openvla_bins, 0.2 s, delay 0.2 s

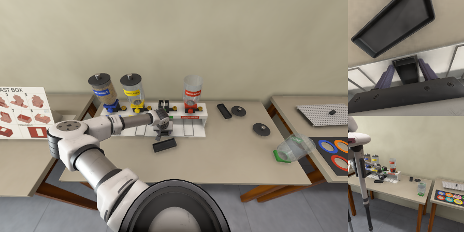R -63 102 846, 0 44 90, -100 -1 0, 65. Base. Head 1 49. Camera 730, 0 -66 -75

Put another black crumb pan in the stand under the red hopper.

128 120 118 128 128 128 150 128 128 128 128 128
